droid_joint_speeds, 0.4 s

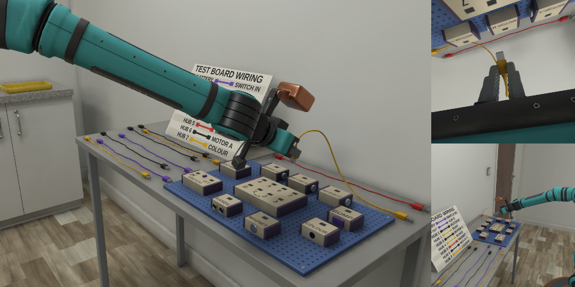R joints 56 7 109 72 27 -82, 583 -609 897, 76 -37 -53, 48 87 8, 14. Camera -285 -760 1199, 88 35 -31, 37 -93 0

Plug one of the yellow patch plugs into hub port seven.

[0.05, 0.08, 0.18, 0.76, 0.02, -0.90, 1.00]
